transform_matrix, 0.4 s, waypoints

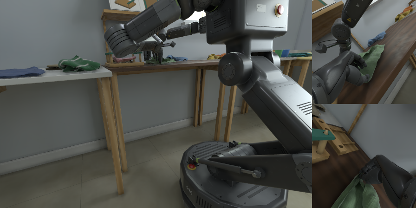R 704 188 812, 23 11 -97, 87 42 26, 0, tips 17 41 125, 23 53 126, 4 46 125, -13 47 122, -27 49 110. L 514 156 805, 47 -28 -84, -73 41 -55, 25, tips 14 -27 124, 21 -67 125, 4 -67 125, -13 -66 122, -27 -68 109. Base. Camera -452 625 848, 87 -38 -32, -41 -91 -3
right matrix: -0.431 0.873 0.229 0.704 0.902 0.417 0.112 0.188 0.002 0.255 -0.967 0.812; gripper: 0.000; thumb: 0.017 0.041 0.125; index: 0.023 0.053 0.126; middle: 0.004 0.046 0.125; ring: -0.013 0.047 0.122; little: -0.027 0.049 0.110
left matrix: -0.498 -0.728 0.471 0.514 -0.867 0.414 -0.277 0.156 0.007 -0.546 -0.838 0.805; gripper: 0.025; thumb: 0.014 -0.027 0.124; index: 0.021 -0.067 0.125; middle: 0.004 -0.067 0.125; ring: -0.013 -0.066 0.122; little: -0.027 -0.068 0.109
base: 0.000 0.000 0.000

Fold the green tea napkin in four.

right matrix: -0.428 0.874 0.232 0.705 0.904 0.413 0.110 0.189 0.001 0.257 -0.967 0.810; thumb: 0.017 0.064 0.115; index: 0.019 0.035 0.119; middle: 0.005 0.042 0.122
left matrix: -0.498 -0.728 0.470 0.515 -0.867 0.415 -0.276 0.156 0.006 -0.545 -0.838 0.803; gripper: 0.027; thumb: 0.015 -0.024 0.124; ring: -0.013 -0.067 0.121; little: -0.027 -0.070 0.109
